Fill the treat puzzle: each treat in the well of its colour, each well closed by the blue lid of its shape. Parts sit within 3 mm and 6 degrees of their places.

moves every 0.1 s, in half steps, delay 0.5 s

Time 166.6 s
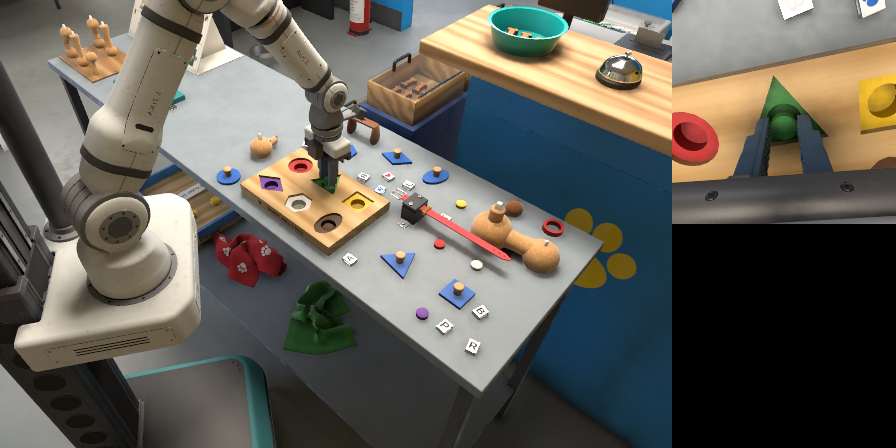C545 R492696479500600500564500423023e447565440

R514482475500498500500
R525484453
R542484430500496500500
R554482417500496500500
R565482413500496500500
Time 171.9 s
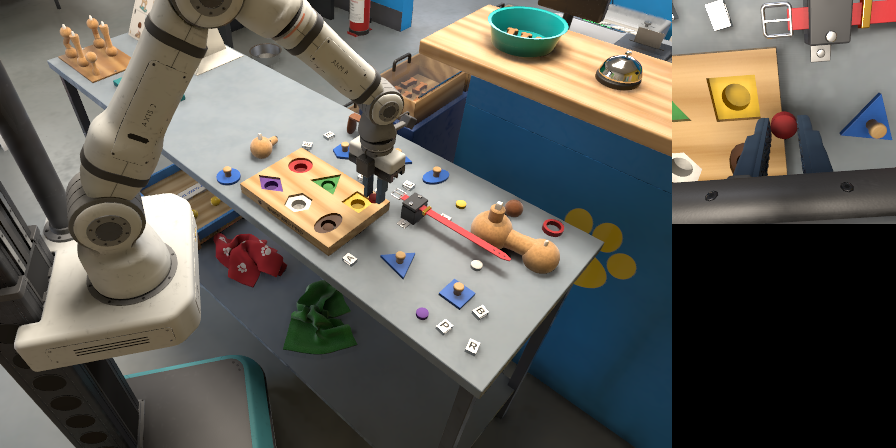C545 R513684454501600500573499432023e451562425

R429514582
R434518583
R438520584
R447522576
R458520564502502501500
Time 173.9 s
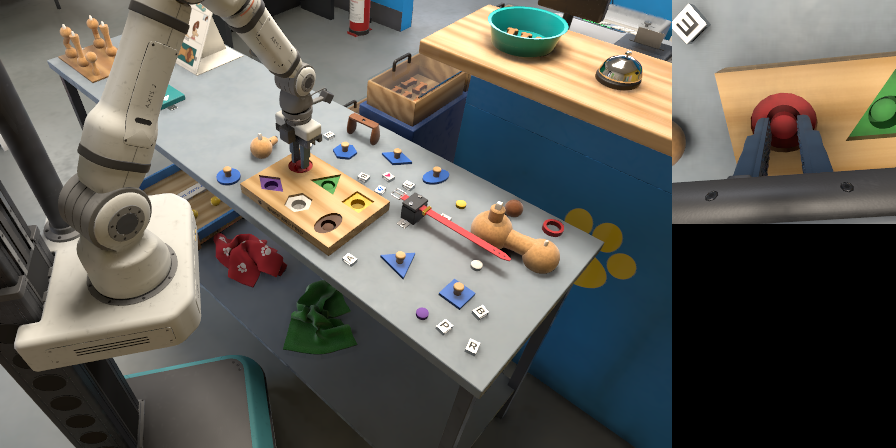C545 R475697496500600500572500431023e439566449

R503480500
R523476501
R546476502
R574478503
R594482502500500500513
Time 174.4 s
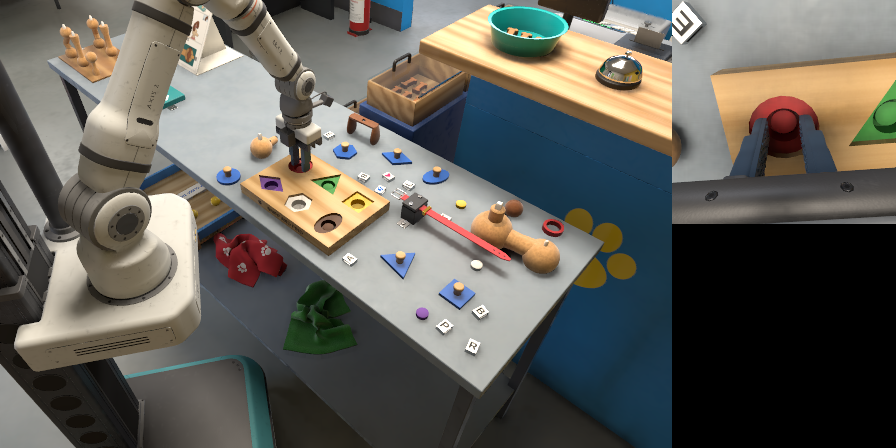C545 R475698495500600500572500431027e439566449

R608486498
R612490494
R612492486498500499500
R611494482
R610496477
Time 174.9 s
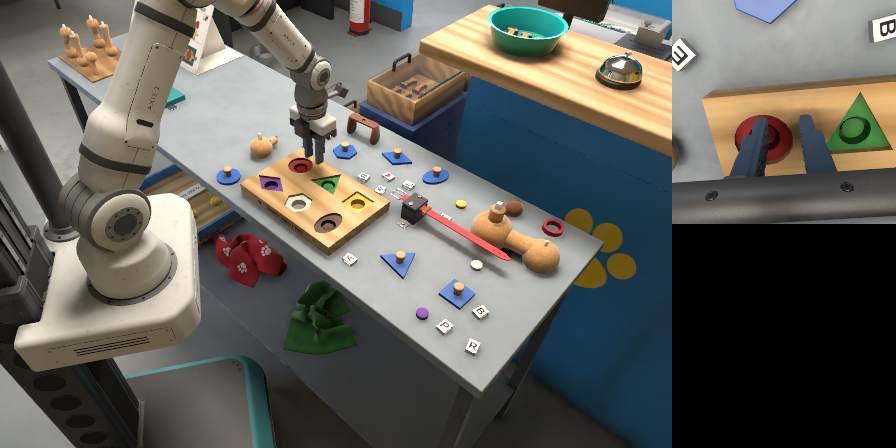C545 R489692496500600500572501431029e444567447

R610500474
R608502467
R607502463
R603504457
R602508453
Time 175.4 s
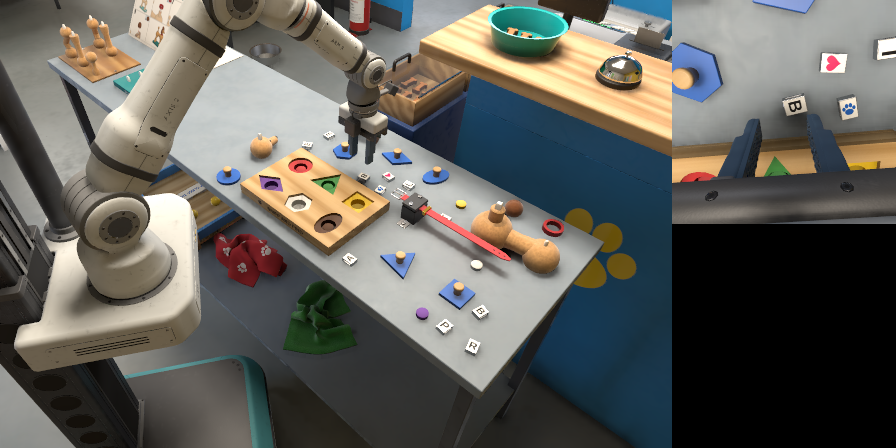C545 R518690493500600500572500431040e459576446

R600512449
R598514445
R592520442
R581528443
R562534456
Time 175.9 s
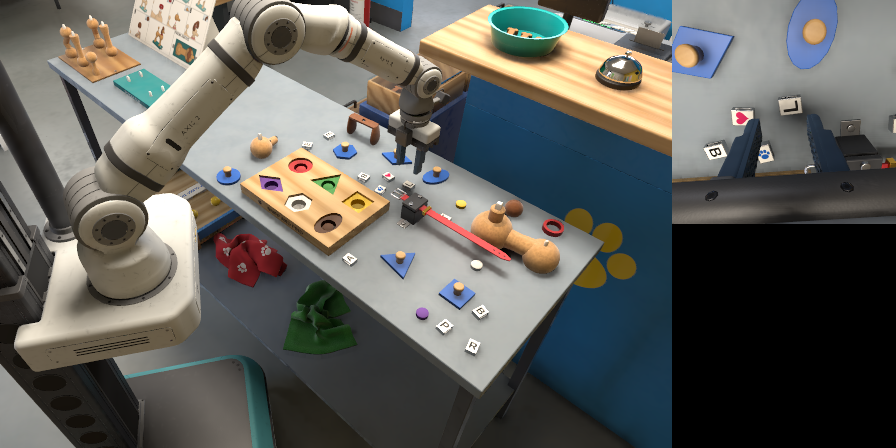C545 R545691483500600500572500431040e474589442

R540534469
R522532484
R508528494
R501516498
hold
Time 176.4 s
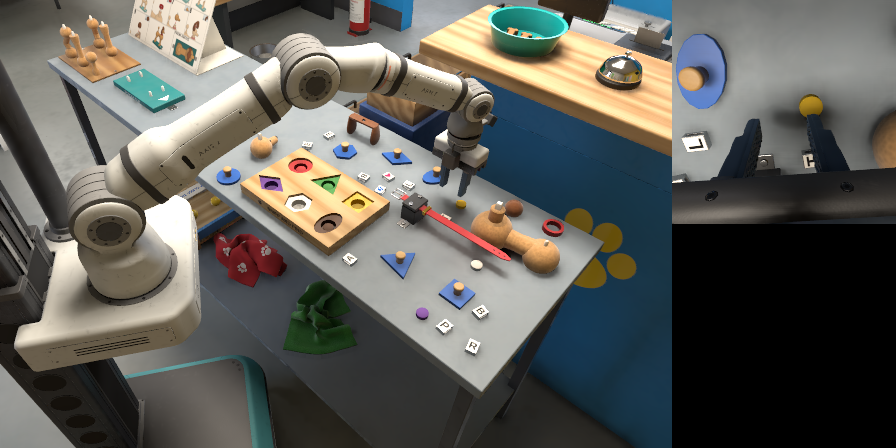C545 R567698470500600500572500431040e487606436

hold
hold
R500500500500500500480
hold
hold
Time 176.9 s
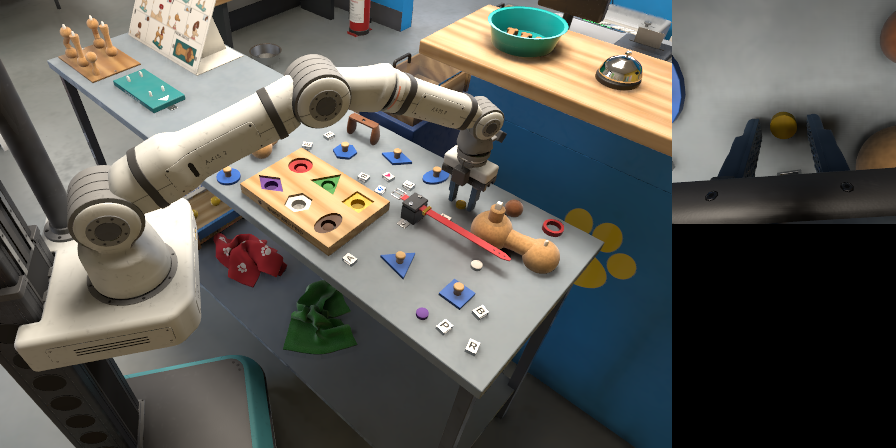C545 R570703468500600500572500431040e489611435

hold
R499498502
R499486502
R497470500500500500496
R489448498
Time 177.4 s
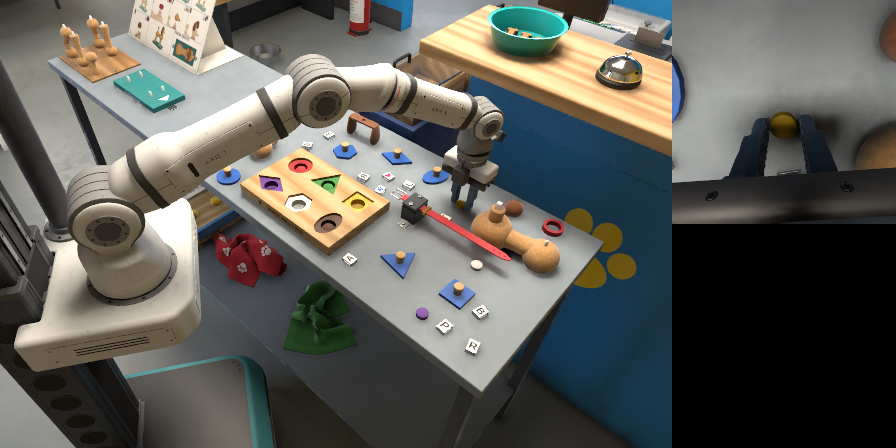C545 R570703468500600500572500431023e489611435

R476432497
R453424496
R430426495
R412440492
R400456493
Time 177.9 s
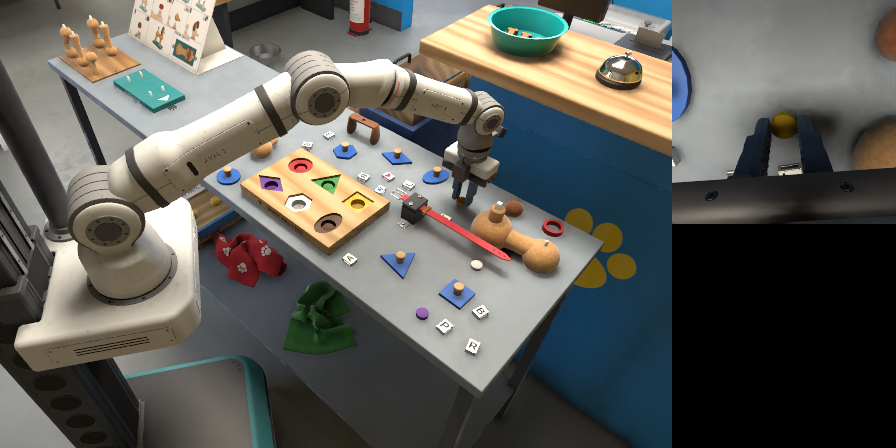C545 R570698468500600500572500431023e488607435

R393476492
R390488492
R390500492
R393510492
R394524490
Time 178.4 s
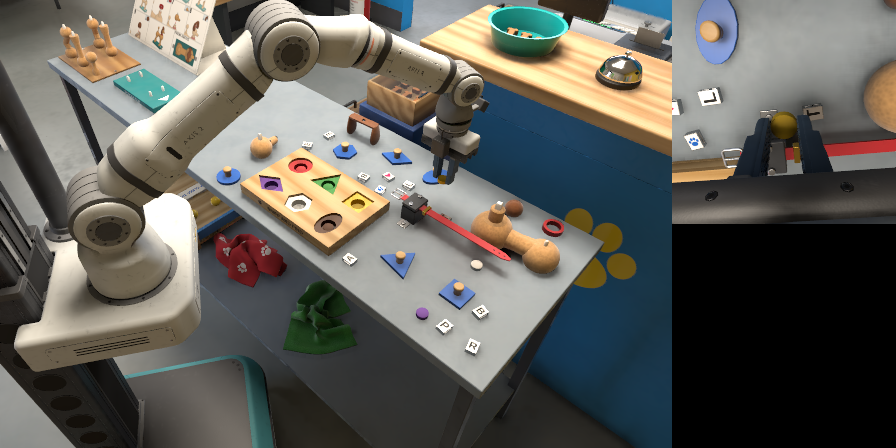C545 R551681466501600500572500431023e473583432

R399534492
R416544493
R437548496
R464542498
R484532500
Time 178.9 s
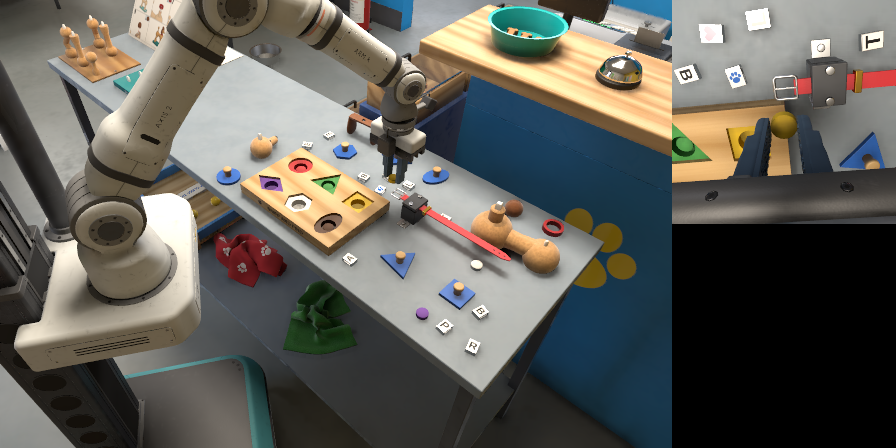C545 R523682464501600500572500431023e457567429

R497518500
hold
hold
hold
R502506501
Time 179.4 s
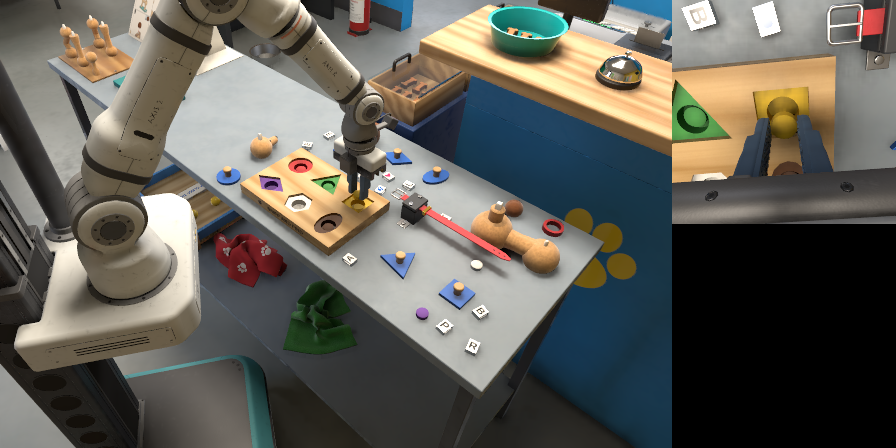C545 R509693462500600500572500431023e454566431

R503514503
R503518503
R502514501
R500512500
R498512499500498500510
R500508500500498500504
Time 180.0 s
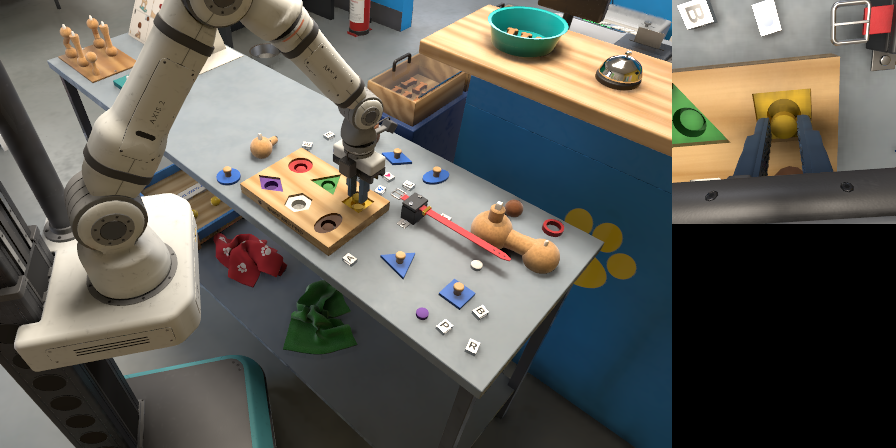C545 R509695462500600500572500431023e455567431

R500502500500500500500
R501490498
R502480494
R511478478
R523482459
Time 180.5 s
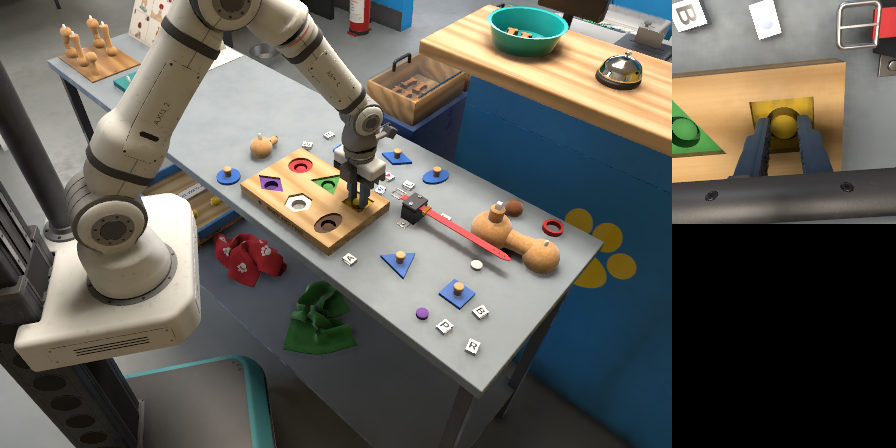C545 R510698463500600500572500431023e457568432

R541484435
R553484421
R563488415
R569492417500500500513
R580494423
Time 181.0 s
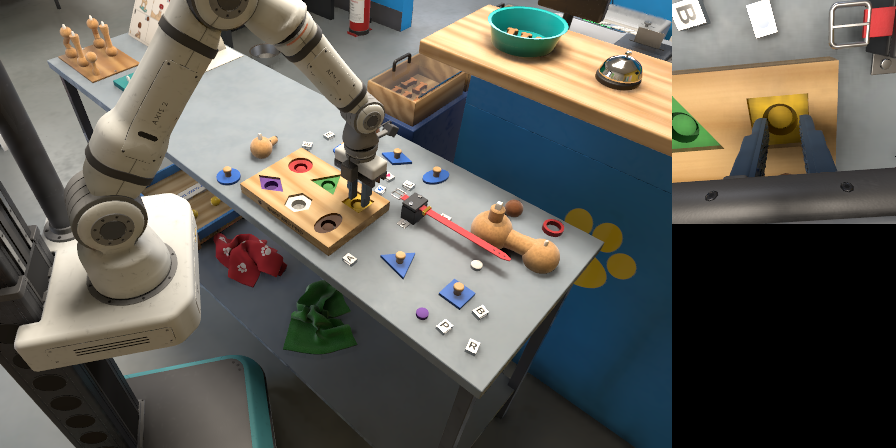C545 R511695460500600500572500431027e457567429

R584496427
R590498435
R594502444
R599506453
R601512460498500499500
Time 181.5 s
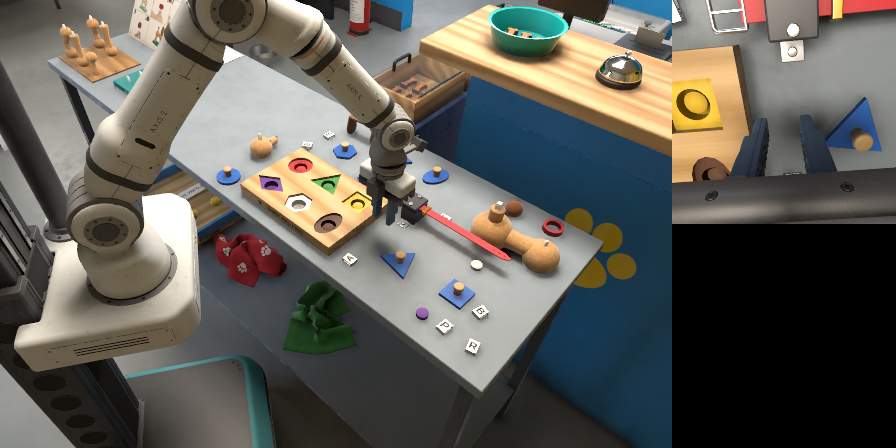C545 R527692440500600501572501431033e464569419

R601518469
R595526476
R573532486
R549536492
R524532497
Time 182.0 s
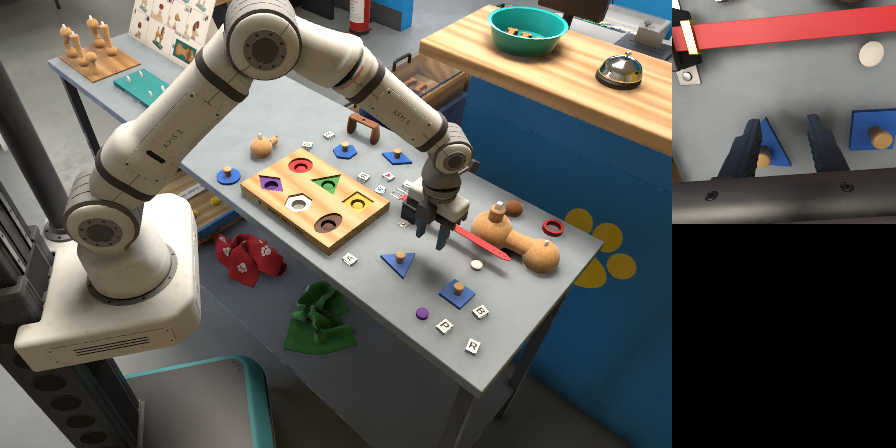C545 R551693425499600500572501431040e478582412

R508528499
R500516500
hold
hold
R499498502500500500480
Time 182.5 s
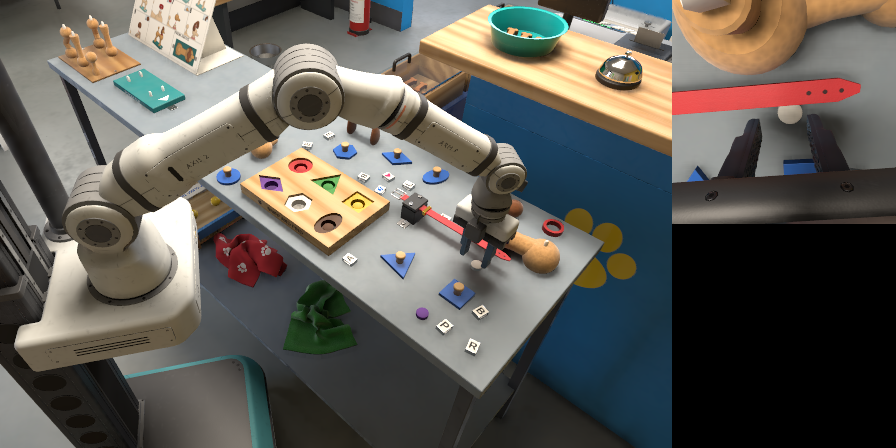C545 R570700421500600500572500431040e489598411

hold
R500500500
hold
R500498500
R497486500
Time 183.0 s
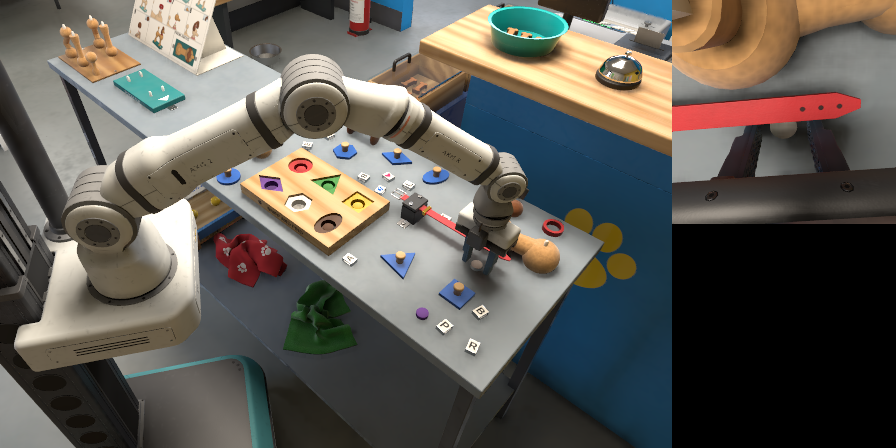C545 R571703421500600500572500431038e490599411

R490470505500500500496
R470456513
R444452525
R419456536
R405466542
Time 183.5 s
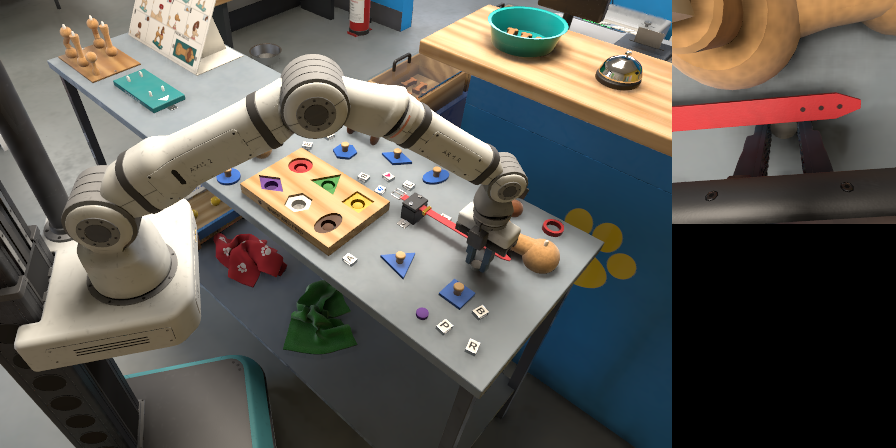C545 R571702421500600500572500431023e490598411

R397476546
R394484546
R393488547
R394492549
R394494549
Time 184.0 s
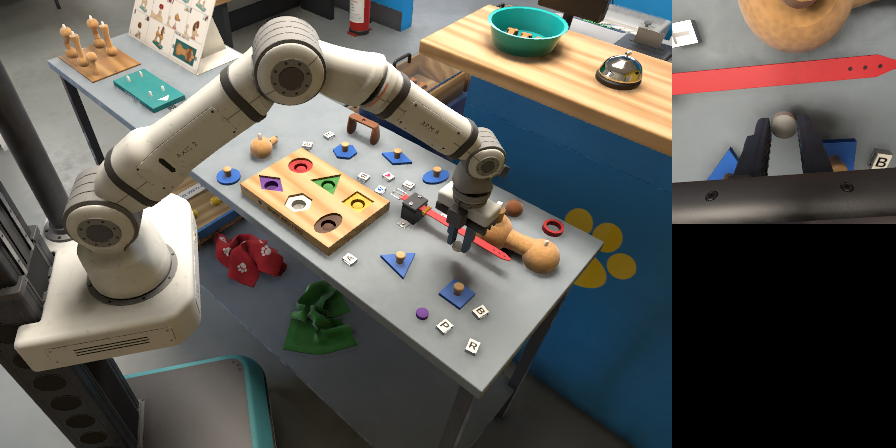C545 R555692428501600500572500431023e478582414

R394496546
R394500546
R394502549
R394504549
R393504547
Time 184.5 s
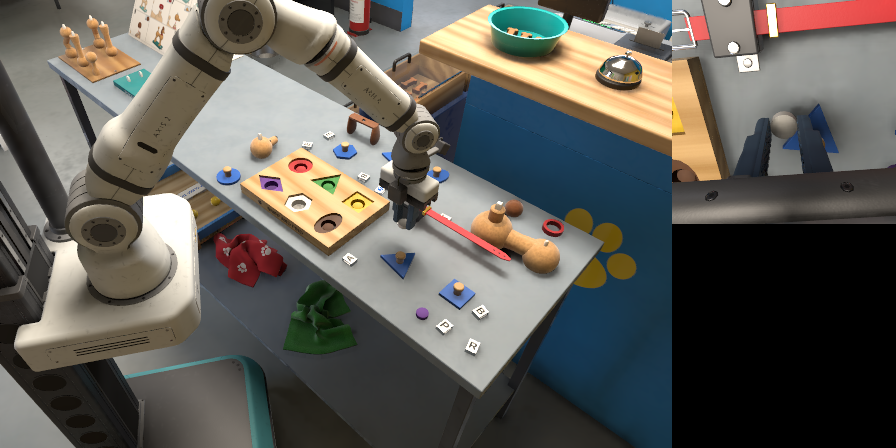C545 R528689440500600500572499431023e461567419

R394508546
R397510546
R407512543
R419512536
R444514525
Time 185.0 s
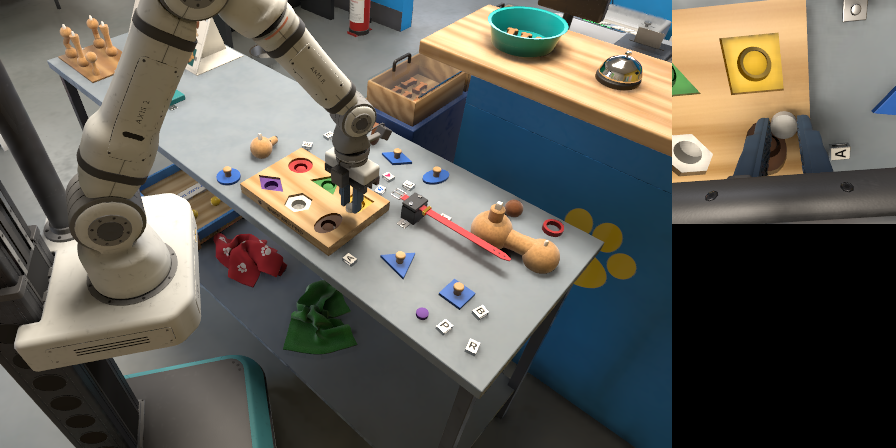C545 R500690452500600500572499431023e446559424

R467514514
R486510507
hold
hold
hold
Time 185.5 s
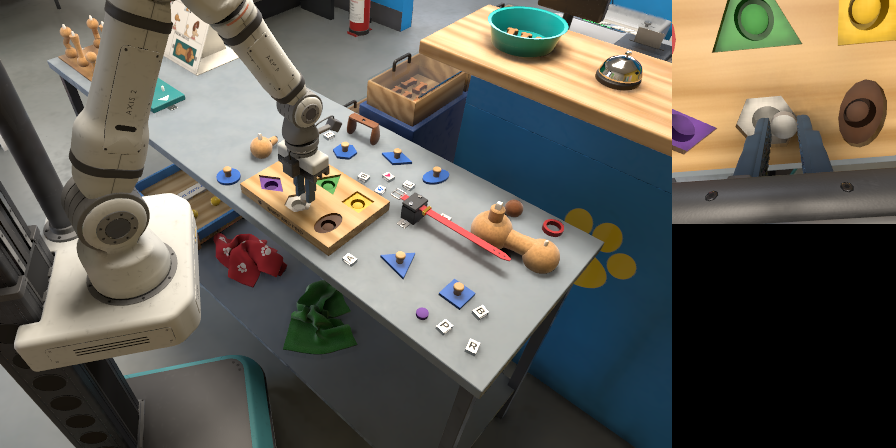C545 R478693461500600499572499431023e437556429

R501508498
R501514498
R500516500
R500514500
R498512499
R500512500500500500510
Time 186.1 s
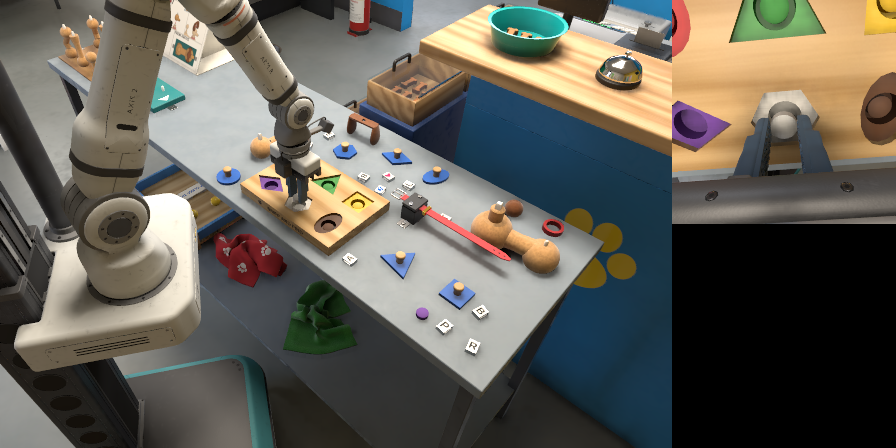C545 R476694462500600500572500431023e437557430

R500508500500500500504
R500500500
R500488500
R503478497
R516470482500504500500
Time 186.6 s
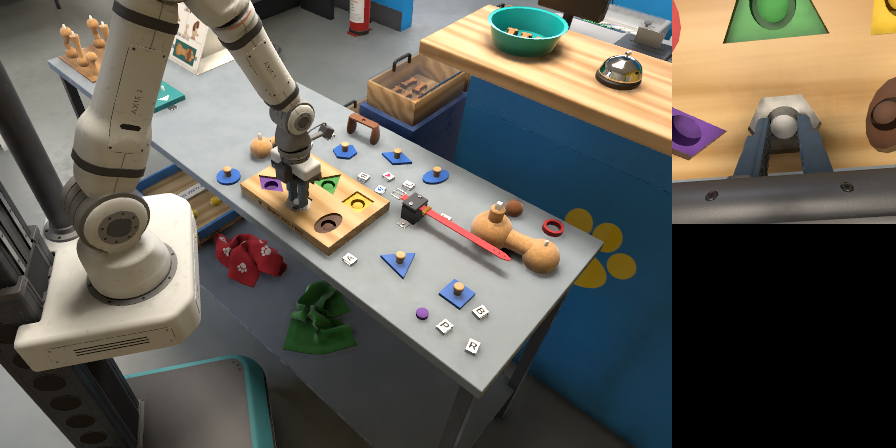C545 R476698462500600500572500431023e440558432

R531468464500508500500
R551474441500516500500
R566480424500520500513
R575488414500524500500
R576492412500524500500
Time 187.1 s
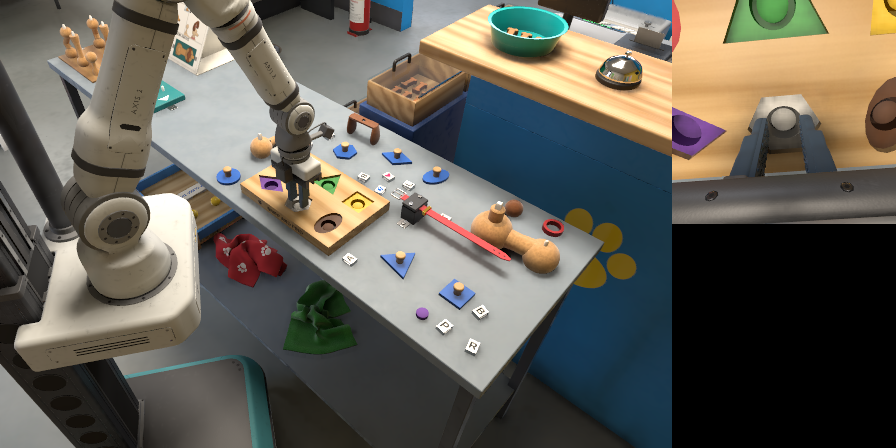C545 R476696461500600500572500431027e438557430

R575496411498524499500
R577500411498524499500
R579502409498524499500
R579506409500524500500
R577508411498524499500
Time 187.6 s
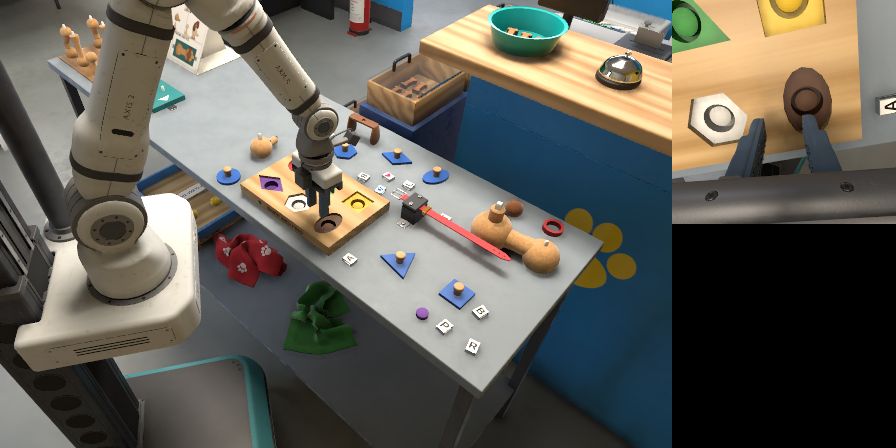C545 R492690444500600500560501420040e443556419

R577510411498524499500
R578514414498522499500
R576516412500524500500
R575522414498524499500
R571526418498522499500
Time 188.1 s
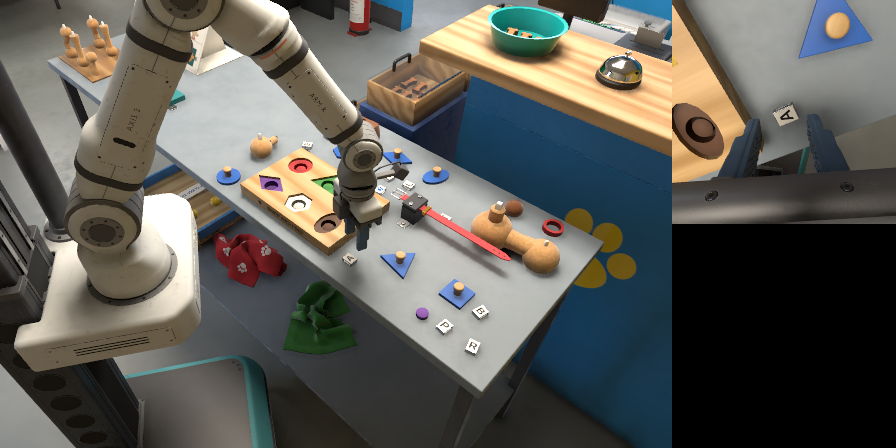C545 R512691421500600501541501409040e454561409

R559530435498516499500
R542532452500510500500
R522532474
R508528491
R503516500498500499500
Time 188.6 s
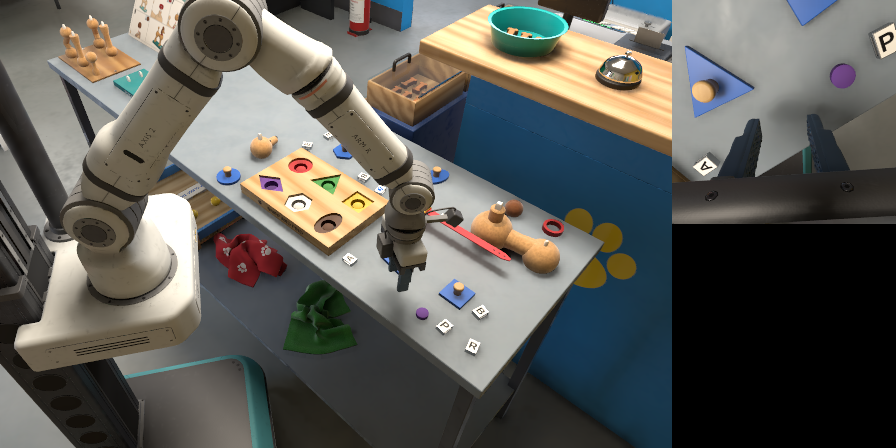C545 R532695399500600500521500402040e468571399

R499506502
hold
hold
R500498500500500500480
hold
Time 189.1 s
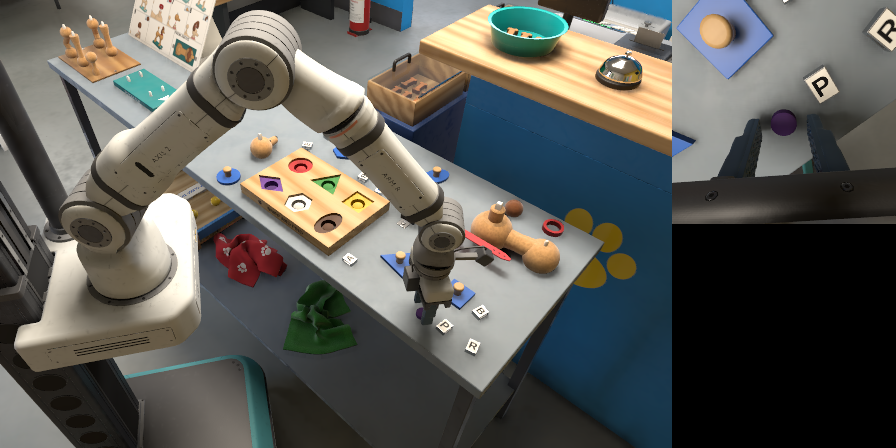C545 R540703390500600501515501401040e475577395

hold
hold
R500500500
hold
R500498500
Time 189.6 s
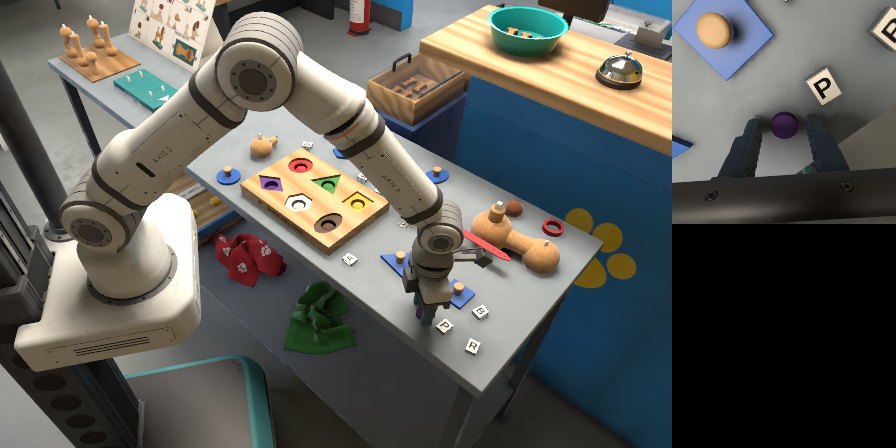C545 R539703390500600500515500401036e474577395

R499488502500500500496
R495474506
R480460520500494500500
R463456539500490500500
R446458559500486500500
R434464573500484500500
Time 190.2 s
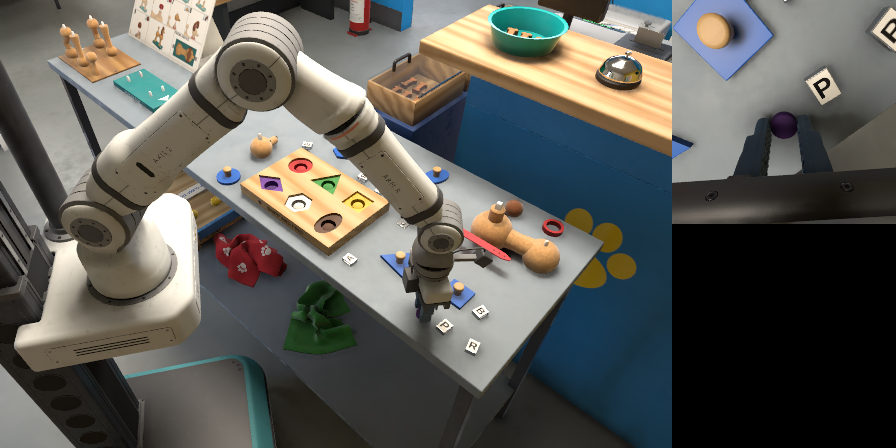C545 R540702390500600500515500401023e474577395

R429472579500482500500
R426478582502482501500
R426484582502482501500
R426488582502484501500
R426490582500484500500
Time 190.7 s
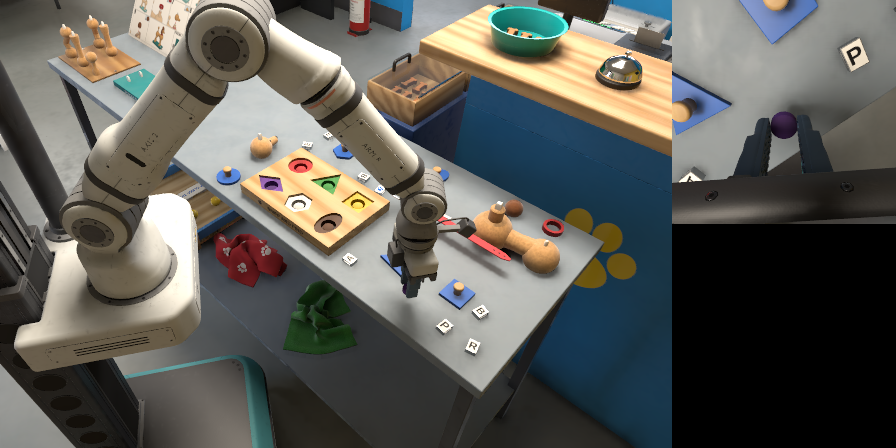C545 R529692402501600500524500403023e463567401

R425492583500482500500
R425496583502482501500
R425498583500482503500
R426498582502482501500
R425498583502482501500
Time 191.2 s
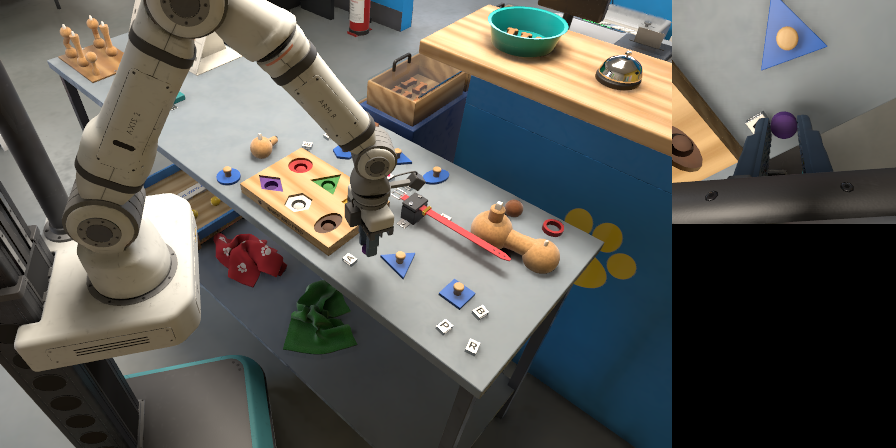C545 R510688423501600500539500408023e450558411

R426500582502484501500
R426504582502484501500
R425506583502482501500
R425506583500482500500
R427508585500482500500
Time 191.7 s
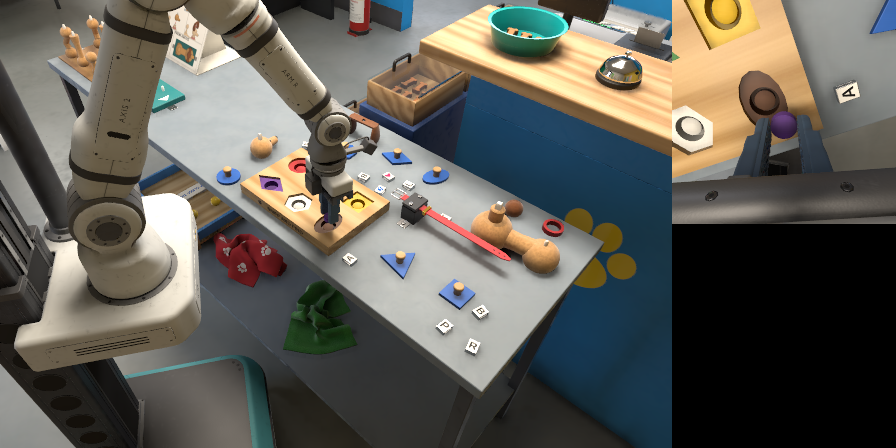C545 R490687444500600500553500415023e439554419

R429512582502482501500
R437516573502486501500
R448518560502488501500
R466520542
R483520522
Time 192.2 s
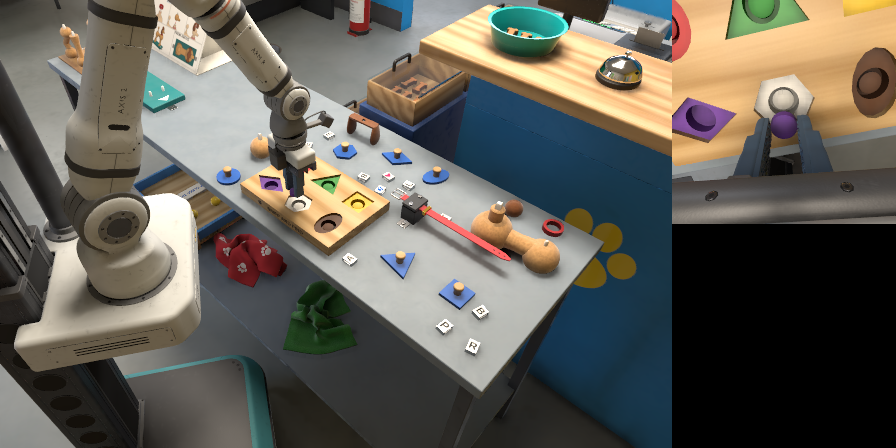C545 R470689465501600499566499425023e431554428

R493512508
hold
hold
hold
R500508500
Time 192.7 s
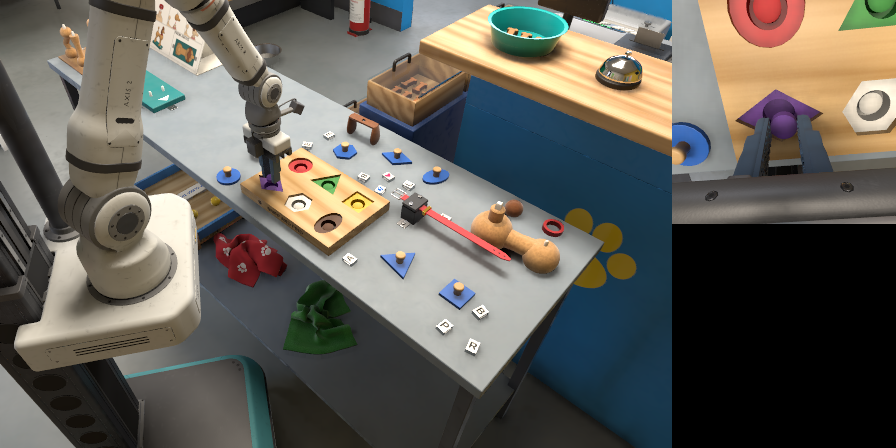C545 R459693478500600500572500431023e428556437

R500514500
R500516500
R500514500
R500514500
R500512500500500500510
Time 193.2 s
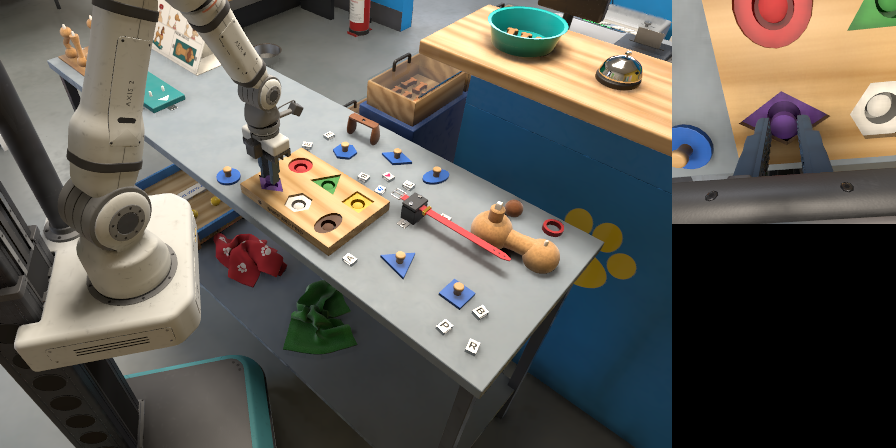C545 R458694478500600500572500431023e429557438

R500506500500500500504
R500500500
R500490500
R497482503
R482474508
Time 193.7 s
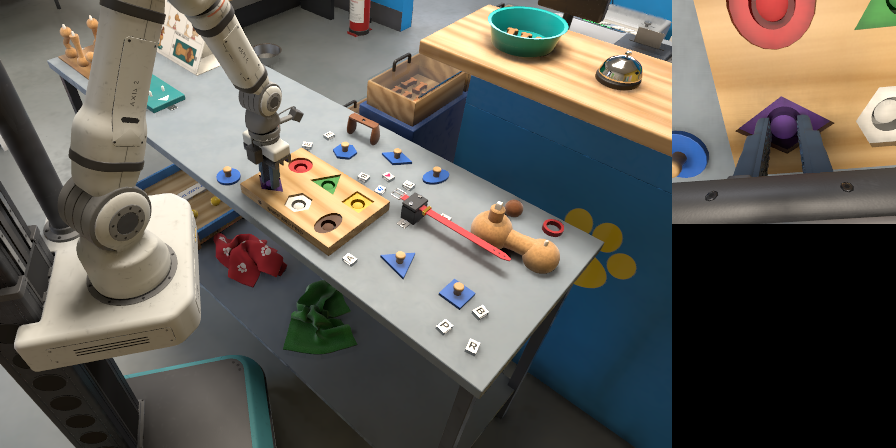C545 R458698478500600500572500431025e431558441

R466472515
R445466527
R430462535500500500511
R416468541
R412484543
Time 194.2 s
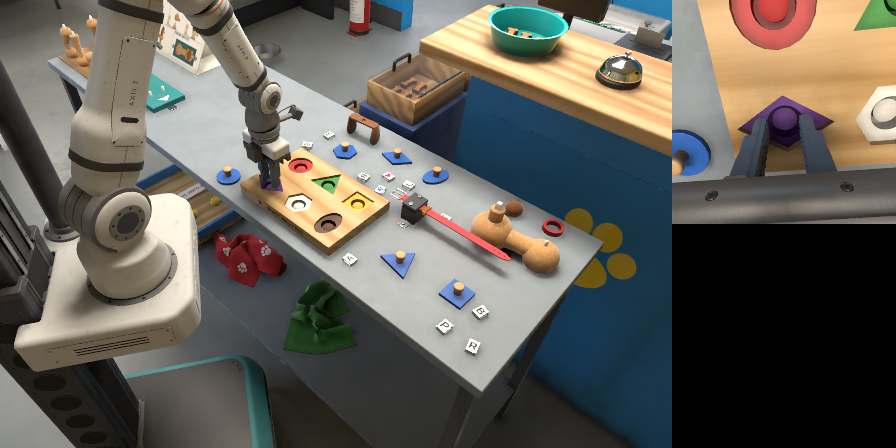C545 R457695479500600500572500431027e429557439

R425512538
R441538528
R466552518
R484552510
R495542503
